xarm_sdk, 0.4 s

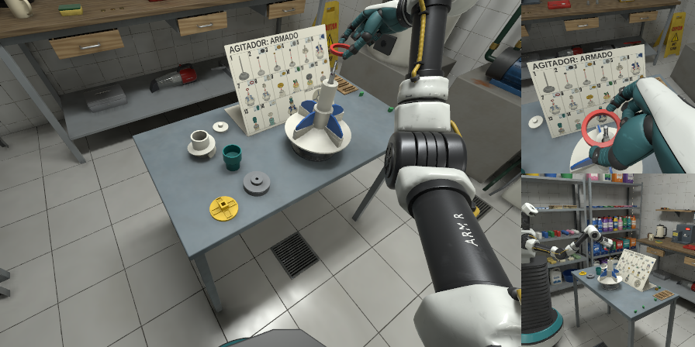R 676 -431 349, 20 55 -81, 94 -34 1, 36, tips 15 12 124, 15 80 125, 6 45 65, -10 41 57, -22 41 52. Base. Head -18 42. Camera 138 -30 607, 61 -23 -76, -31 -95 4
arm.set_servo_cartesian([675.7, -431.4, 348.5, 179.5, -35.5, 70.7])
arm.set_gripper_position(316)
arm.move_thumb(15.3, 11.5, 124.4)
arm.move_index(15.1, 79.6, 125.2)
arm.move_middle(6.3, 44.7, 65.2)
arm.move_ring(-10.0, 41.2, 57.5)
arm.move_little(-21.6, 40.8, 52.3)
base.move(0.0, 0.0, 0.0)
head.move(-17.9, 42.1)

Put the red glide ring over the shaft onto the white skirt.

arm.set_servo_cartesian([669.8, -487.5, 335.9, 180.3, -35.2, 64.7])
arm.set_gripper_position(183)
arm.move_thumb(15.2, 19.4, 123.5)
arm.move_index(15.7, 72.4, 124.5)
arm.move_middle(6.3, 44.8, 65.1)
arm.move_ring(-10.5, 40.6, 58.0)
arm.move_little(-21.2, 40.8, 52.2)
base.move(0.0, -0.1, 0.0)
